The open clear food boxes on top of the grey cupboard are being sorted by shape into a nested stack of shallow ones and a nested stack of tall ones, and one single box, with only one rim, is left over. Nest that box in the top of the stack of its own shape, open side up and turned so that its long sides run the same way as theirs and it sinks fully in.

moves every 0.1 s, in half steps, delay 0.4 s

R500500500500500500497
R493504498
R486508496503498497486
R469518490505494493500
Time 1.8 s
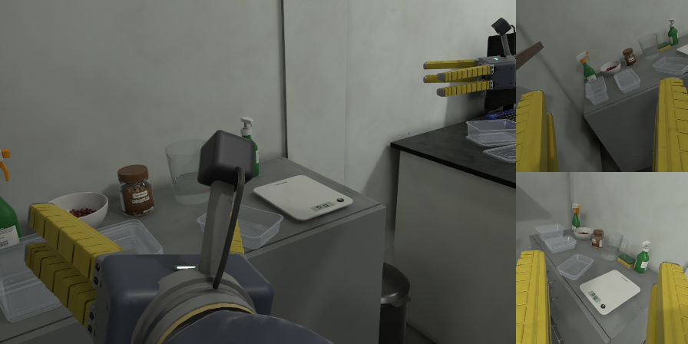C522 R587551497401507512512501599110e703587441 L473546333456507590587528540110e542582217

R451528485509492489476
R430538479514488485500
R416546476518482478481
R415548474520480474500
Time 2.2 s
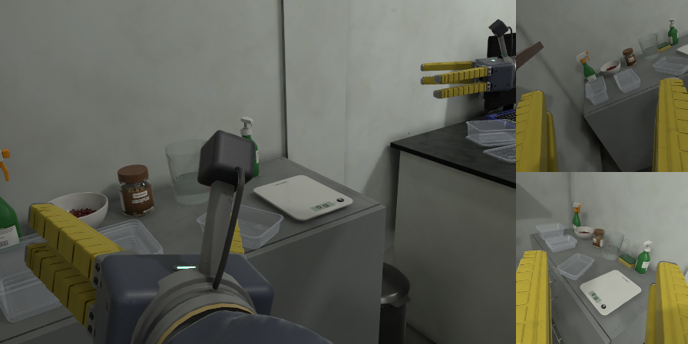C522 R584553496401509510510499599097e703587442 L473546333456507590587528540110e542582217

R418546474520478474482
R425544476521478476500
R427542479523478474484
R432540478521478473500
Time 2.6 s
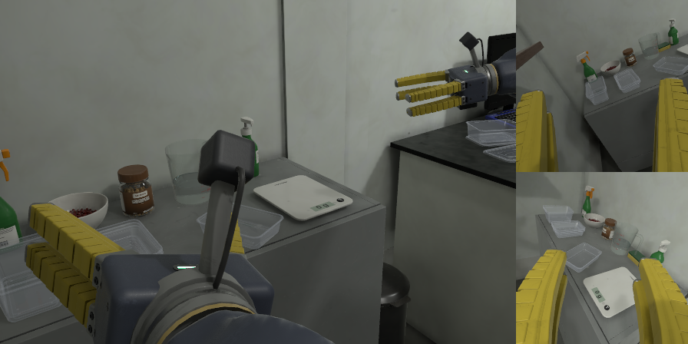C522 R566563491403524500496485599069e697582456 L473546333456507590587528540110e542582217

R432538478521480473484
R433540479521480473500
R436538480523478474486
R441536483520480477500
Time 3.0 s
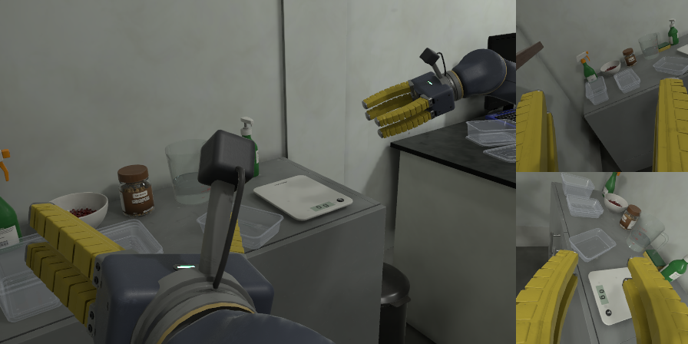C522 R552571486408539490479474594050e688571474 L473546333456507590587528540110e542583217

R448530484518482478500
R454528485515484481500
R457528488514486482500e431484527
R457528488514486482500e427512514
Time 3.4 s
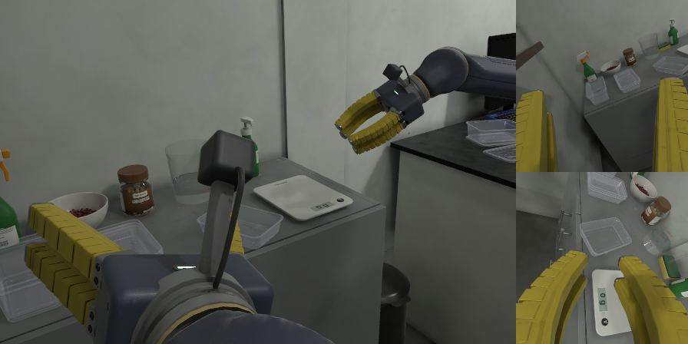C522 R538580482420558485459465584031e673556490 L473546333456507590587528540110e542583217

R455528486514486482500
R451532485517484482500
R446540484518484481500
R439548483518482478500
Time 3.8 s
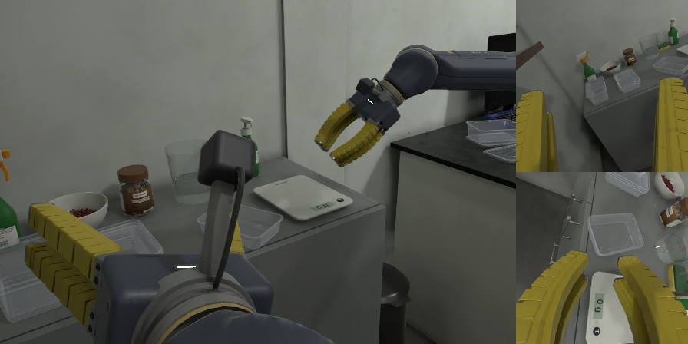C522 R530585479428568484447462576031e658551496 L473546333456507590587528540110e542583217

R433558479520482477500
R433564479520482477500
R443566484517484480500
R458558489514488485500
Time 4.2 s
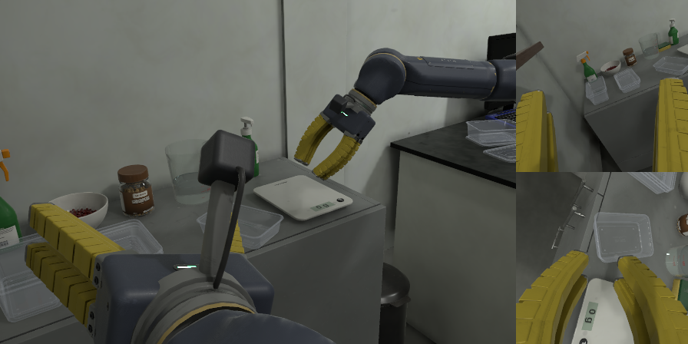C522 R519593476440579485433462564031e639557496 L473546333456507590587528540110e542583217

R476544494509494492500
R488526495504496496500
R494512500
hold
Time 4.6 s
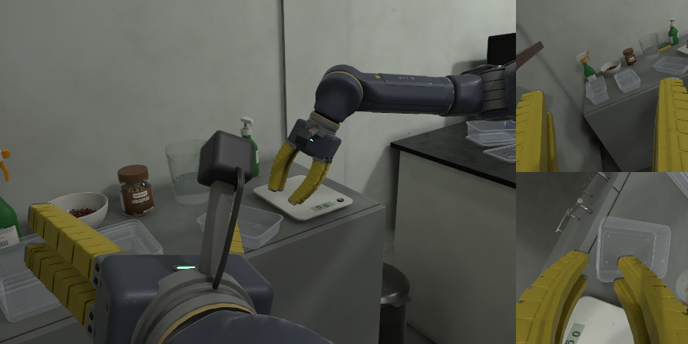C522 R507606473454588488421465551031e619562493 L473546333456507590587528540110e542583217

hold
R499506501501502499500
R497514503504502496500
R496524504509504492500
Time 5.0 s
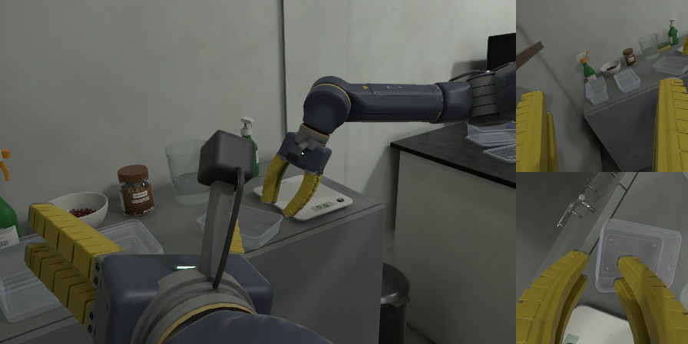C522 R505610472456589489420466549031e616563491 L473546333456507590587528540110e542582217

R493528507515508489500
R493534507516510488500
R493536507518510487500
R490536507513506491500
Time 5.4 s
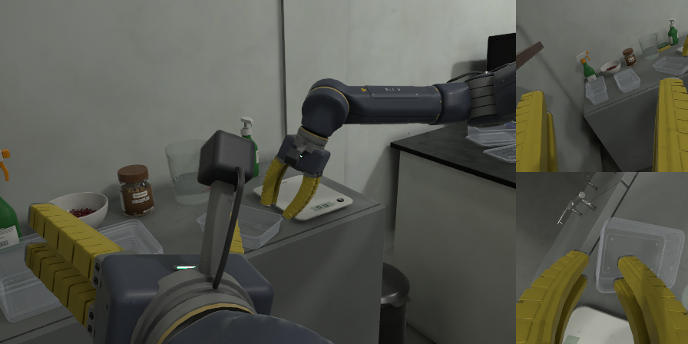C522 R504613473459591494420467549031e614563491 L473546333456507590587528540110e542582217

R488534505509504495500
R491530502
R493522501e492516488
R496512501
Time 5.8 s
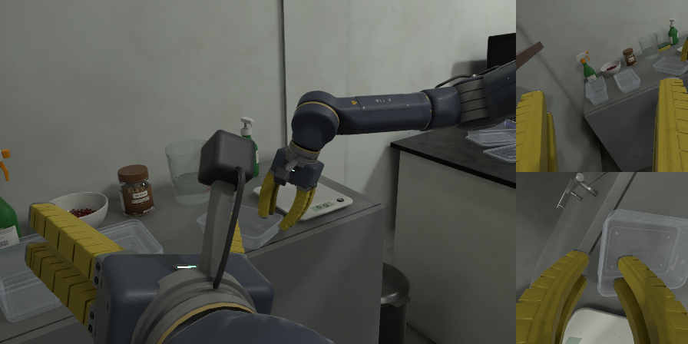C522 R502621474465594506420467550031e608564488 L473546333456507590587528540110e542582217

hold
hold
hold
R500500500500500500468
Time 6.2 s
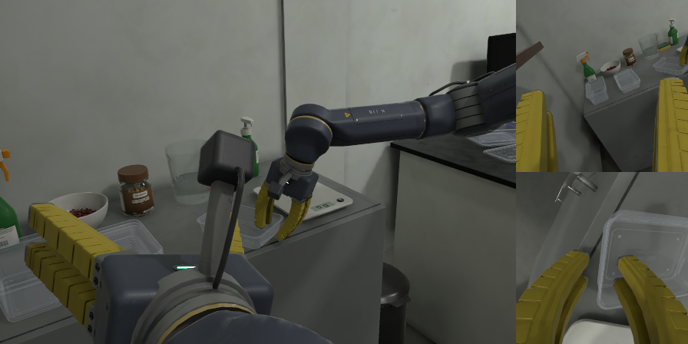C522 R501625474466594507420467551031e606567486 L473546333456507590587528540110e542582217

hold
hold
hold
hold
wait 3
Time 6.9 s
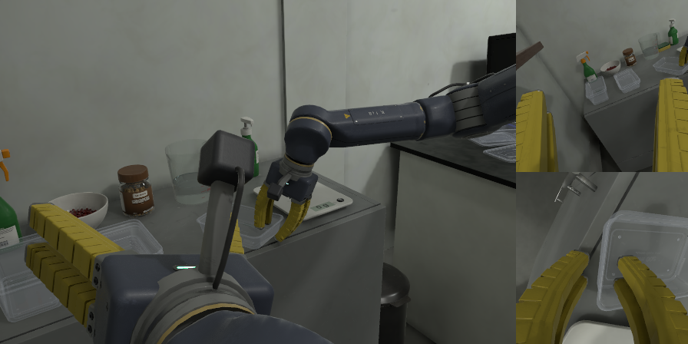C522 R501625475466594507420467551026e606567486 L473546333456507590587528540110e542582217

hold
hold
R500496500
R500486500
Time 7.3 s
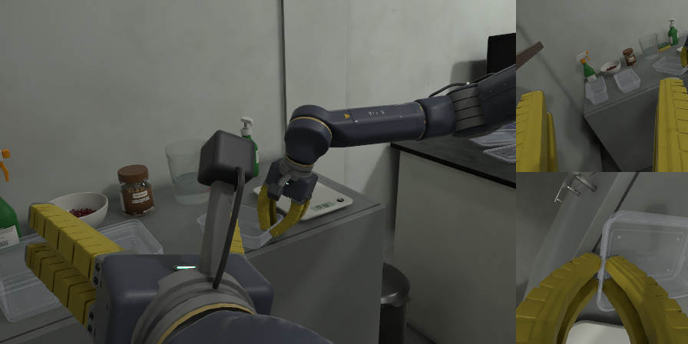C522 R501625474466594507420467551001e606567486 L473546333456507590587528540110e542582217

R500468500
R500446500
R489426494500502500500
R471416486499504499500e461448513
R448424472499508499500e433442503
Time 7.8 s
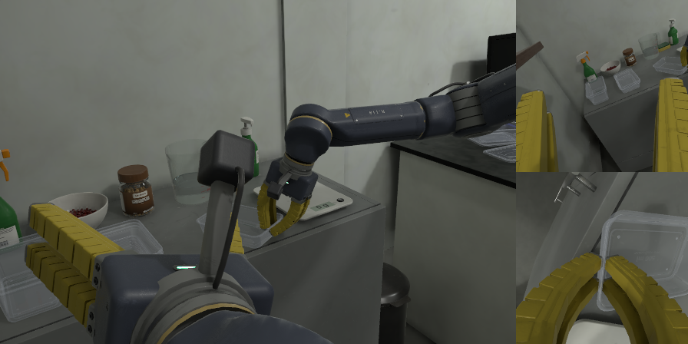C522 R501622474466594507420467551001e606566487 L473546333456507590587528540110e542582217

R426446462501514499500e411442491
R411472451501518499500e398446476
R404486449500520500500e393456462
R404492449500520500500e395460452
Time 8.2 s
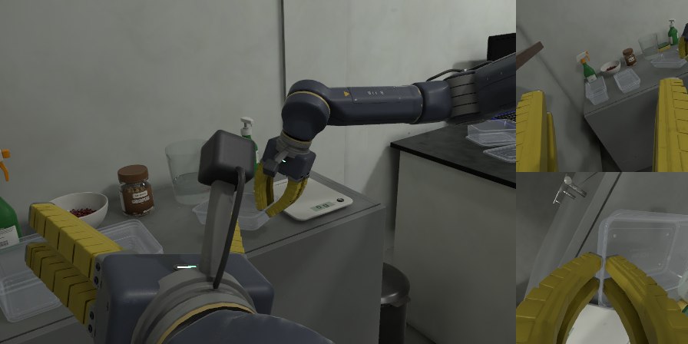C522 R497608472466594508421467552001e599556489 L473546333456507590587528540110e542582217

R404496449501522501500e397460445
R402496448501522501500e397458436
R404494447500522503500e399462427
R404494447499522501500e404464417
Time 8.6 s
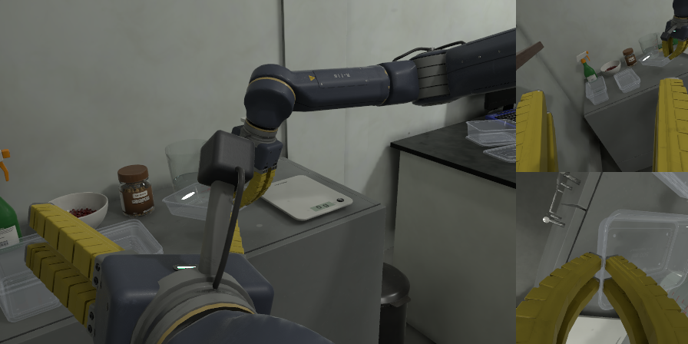C522 R479602463468594512429468562001e577546482 L473546333456507590587528540110e542583217

R405496448501520501500e406474404
R411496451501516501500
R423498459501512501500
R442498469501508501500
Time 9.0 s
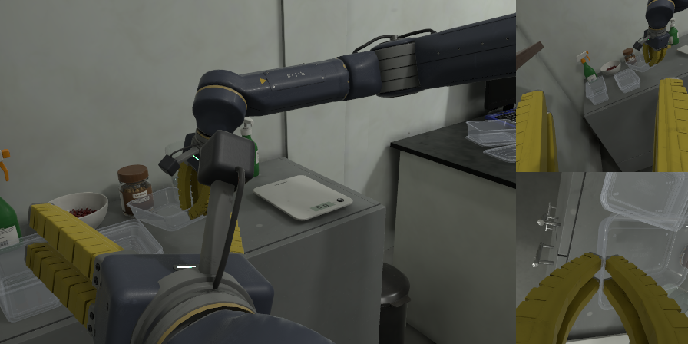C522 R457601450471594517441468574001e556538467 L473546333456507590587528540110e542583217

R463500480
R481500488
R493502495
hold
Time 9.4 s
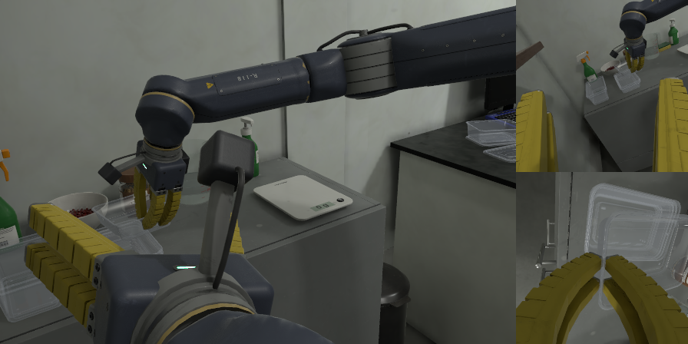C522 R442600443473594520448468579001e541535447 L473546333456507590587528540110e542583217

hold
hold
R500508500501502501500
R499516501504502504500
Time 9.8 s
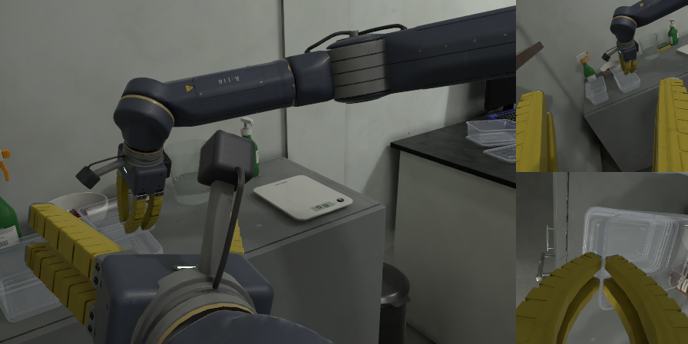C522 R438600440472594521448467579001e539535443 L473546333456507590587528540110e542582217

R499528501510504508500e501506501
R497534503515504511500e501502501
R499536501514504509500e500504497
R499538501510504508500e499506496
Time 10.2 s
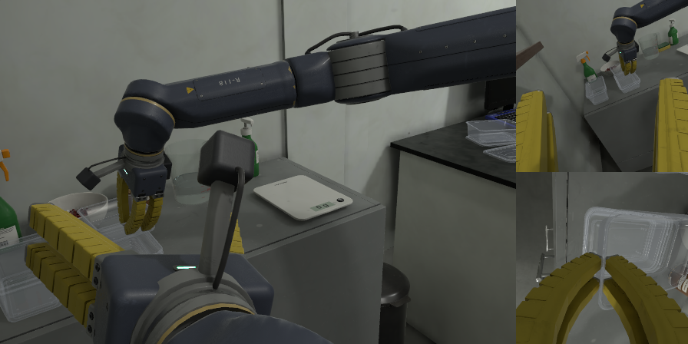C522 R438602440471593522450466579001e539536443 L473546333456507590587528540110e542582217

R500536500e498504491
R500532500
R500526500
R500520500
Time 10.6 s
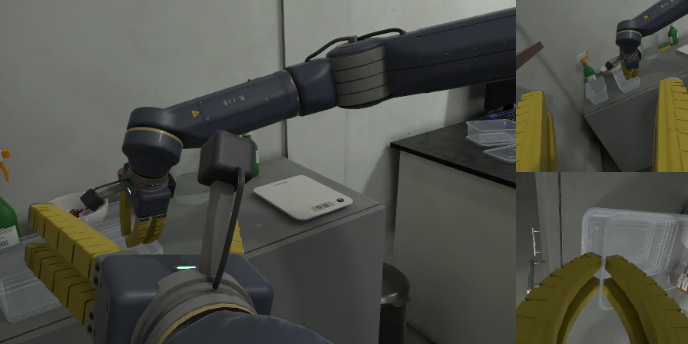C522 R438609441466589531455456577001e539537443 L473546333456507590587528540110e542582217

R500510500
hold
hold
R501502501500500500518
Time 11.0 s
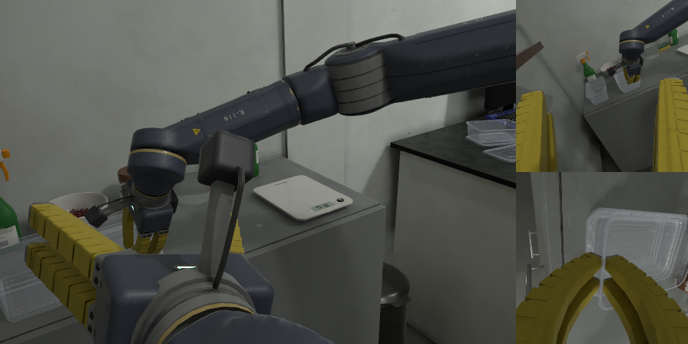C522 R438615441466589532455455577001e539539441 L473546333456507590587528540110e542582217

hold
R500500500
hold
hold
hold
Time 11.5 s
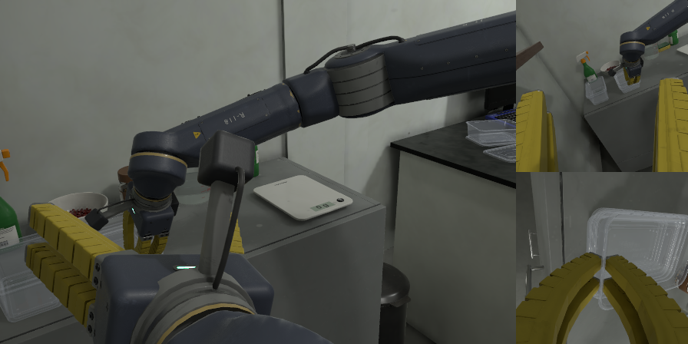C522 R438616441466589532455455577003e539540441 L473546333456507590587528540110e542582217

hold
hold
R500494500
R501486499
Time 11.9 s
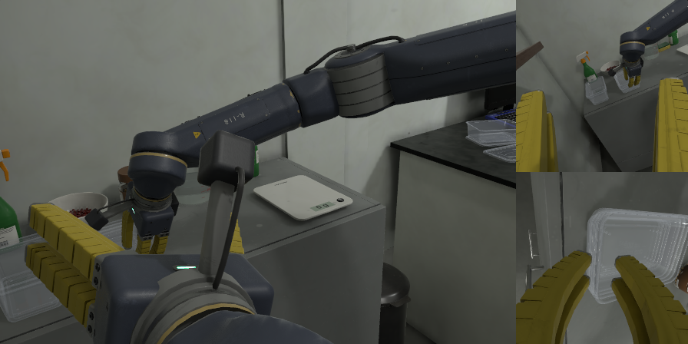C522 R438616441466589532455455577026e539540441 L473546333456507590587528540110e542582217

R506482489
R514484480
R516496473
R517506474
R511516482
R505516493
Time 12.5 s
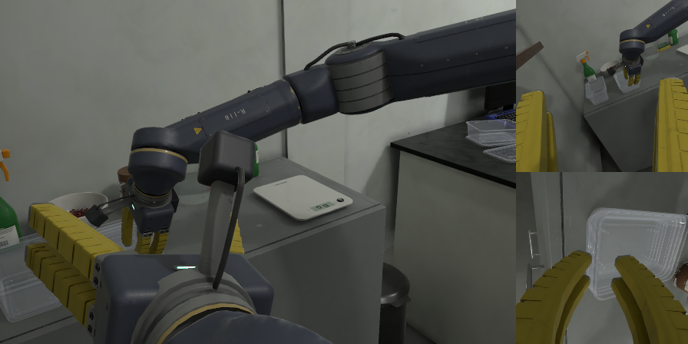C522 R439613439466588532455455577026e539538443 L473546333456507590587528540110e542582217

R501516499
R500512500
hold
hold
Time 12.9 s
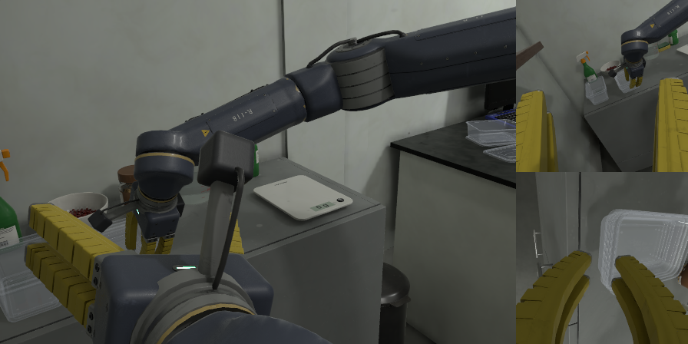C522 R442615435466589532455455577026e540538444 L473546333456507590587528540110e542582217

hold
R500504500
R500506500
hold
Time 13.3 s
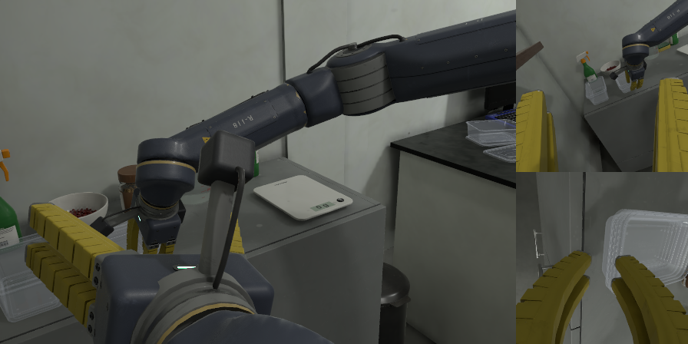C522 R442616435466589532455455577026e540539443 L473546333456507590587528540110e542582217

R500502500
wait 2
R503492497
R507480493
R515458487
